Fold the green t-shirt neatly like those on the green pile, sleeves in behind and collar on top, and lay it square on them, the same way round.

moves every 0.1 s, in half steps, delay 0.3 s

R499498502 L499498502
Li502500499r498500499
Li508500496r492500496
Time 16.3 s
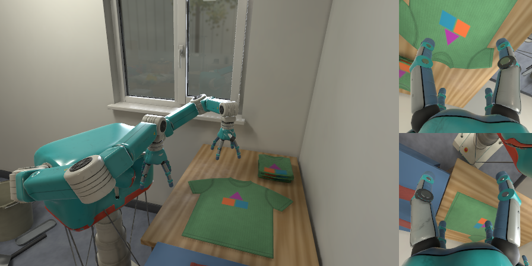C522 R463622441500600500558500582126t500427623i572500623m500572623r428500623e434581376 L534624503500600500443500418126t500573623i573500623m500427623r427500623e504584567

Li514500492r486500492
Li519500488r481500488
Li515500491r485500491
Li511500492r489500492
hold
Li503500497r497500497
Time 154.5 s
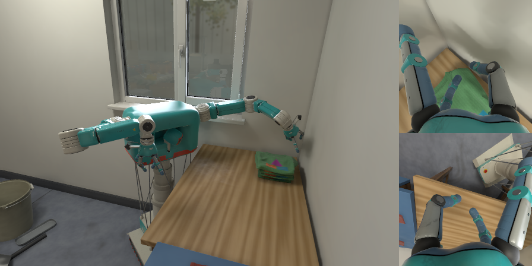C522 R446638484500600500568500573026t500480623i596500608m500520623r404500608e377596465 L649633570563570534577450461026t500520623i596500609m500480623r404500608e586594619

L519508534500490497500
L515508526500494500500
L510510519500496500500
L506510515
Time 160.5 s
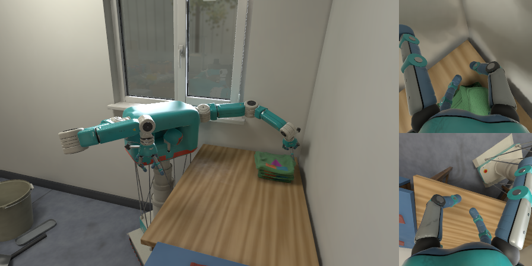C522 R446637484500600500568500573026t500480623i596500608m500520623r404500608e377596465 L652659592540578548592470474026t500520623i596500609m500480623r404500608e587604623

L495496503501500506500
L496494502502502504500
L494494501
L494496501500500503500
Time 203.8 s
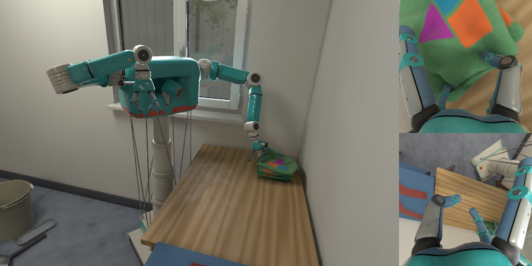C522 R446567484500600500568500573026t500480623i596500608m500520623r404500608e379535465 L603667568541590483462500408082t500545623i595500609m500449623r407500611e584558616

L493500496t500506501m500498501r497500498e499502489
L491500495500498500500t500513501i501500499m500492501e499502486
L491500495t500515500m500490500
L491500495502496501500t500514499m500492499
L493500496t500512499m500493499
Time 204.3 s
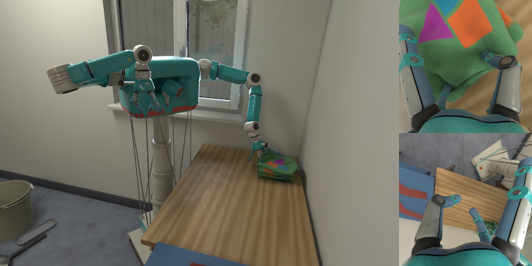C522 R446567484500600500568500573026t500480623i596500608m500520623r404500608e379535465 L602667568541590483462500407083t500545623i595500609m500449623r406500610e584558616

L493500496500498500500t500509499m500494499
L491500495500498500500t500508499
L491500495500498500500
L494500495500498500500
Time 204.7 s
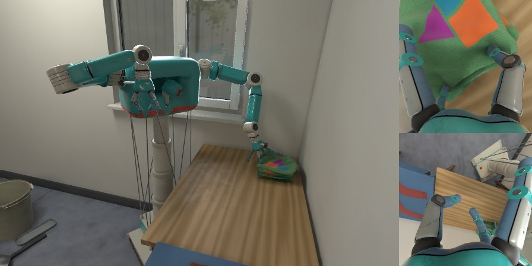C522 R446568484500600500568500573026t500480623i596500608m500520623r404500608e379535465 L601667566541590484464500407104t500558623i596500608m500441623r404500608e584558614

L494500495500496500500t500503499
L492500494t500502499
L491500495t500501500m500501501
L493498496502498501500t500494502i499500501m500508502r501500501
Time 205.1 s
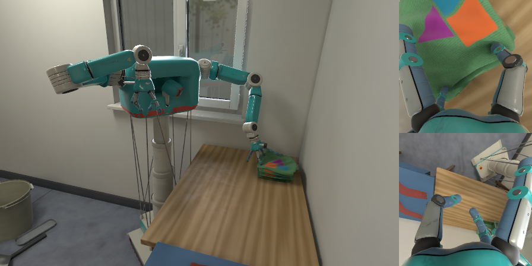C522 R446567484500600500568500573026t500480623i596500608m500520623r404500608e379535465 L600667565542590485466500406114t500564623i596500608m500436623r404500608e584558613

L493498496502496501500t500489502i496500503m500515502r505500504
L494498495t500485502i495500504m500521502
L494500498500498500500t500487501i495500504m500518501r505500504
L497500500t500492500i495500504m500509500r505500504
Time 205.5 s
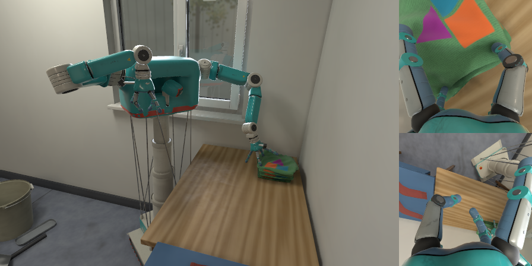C522 R446568484500600500568500573026t500480623i596500608m500520623r404500608e379535465 L599667564541590486467500406113t500563623i596500608m500437623r404500608e584559612

Lt500495499i495500504m500502499r505500504
Lt500495499i494500504m500501499r506500504
Lt500494499i494500504r506500504
Lm500501499r504500502
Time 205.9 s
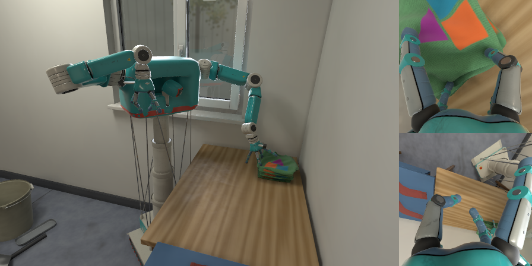C522 R446568484500600500568500573026t500480623i596500608m500520623r404500608e379535465 L598667563541590486469499405082t500552624i591500613m500456625r409500613e584559612

Lt500495500i501500500r499500500
Li504500498m500501499r496500498
Li505500496r495500497
Li504500496r495500496
